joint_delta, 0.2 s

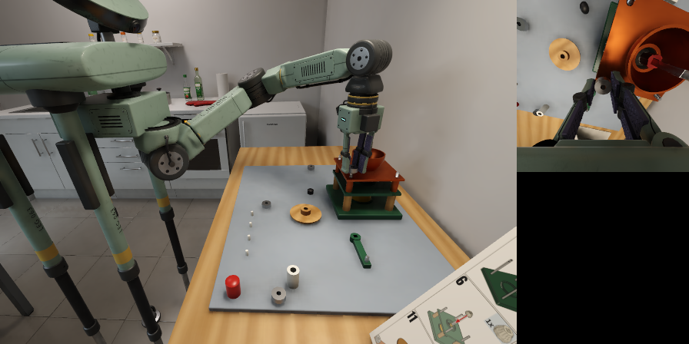R joints -41 116 81 85 64 100 -157, 746 -60 168, 0 0 -100, 95 31 0, 26. Torso joints 611. Base. Camera 551 -617 429, -7 89 -45, 100 6 -4

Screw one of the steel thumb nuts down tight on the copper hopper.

R496495504512504492495492 B500500500
